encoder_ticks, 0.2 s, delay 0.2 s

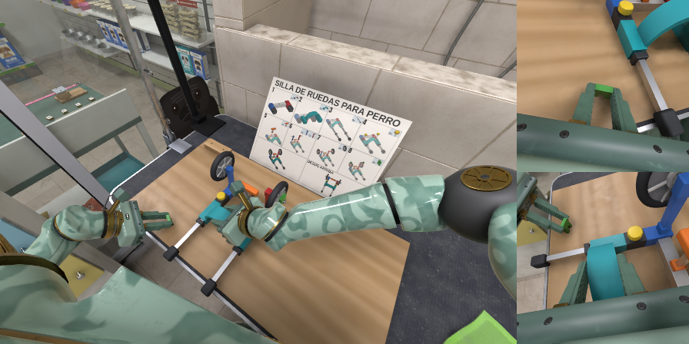R joints 87 -8 -125 92 21 -30 -89, 351 221 87, 18 75 -64, 97 -23 0, 39. L joints -35 27 30 112 -114 65 -86, 299 389 33, 62 -45 -65, -60 -80 -1, 23. Torso joints 348. Base. Head 22 50. Camera 133 29 599, 59 24 -77, 38 -93 0
3036,1952,629,3098,2282,1705,1031,39,1655,2353,2386,3319,755,2792,1065,23,348,0,0,2048,2299,2619

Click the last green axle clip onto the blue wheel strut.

3035,1952,629,3098,2281,1704,1031,29,1647,2358,2396,3337,752,2797,1080,0,348,0,0,2048,2297,2619
